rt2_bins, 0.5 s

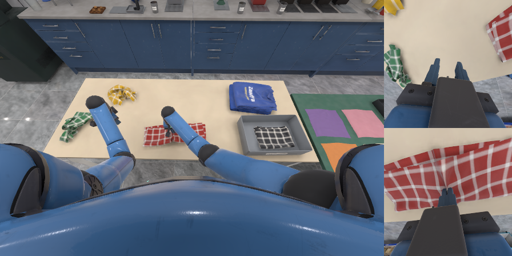R 494 129 72, 2 0 -100, 8 -100 0, 2. L 525 493 162, 18 14 -97, -63 -74 -22, 40. Base. Head 0 62. Camera 95 0 867, 47 0 -88, 0 -100 0

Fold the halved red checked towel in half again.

0 128 128 132 128 128 128 255 128 128 128 128 128 128 147 128 128 128 128 128
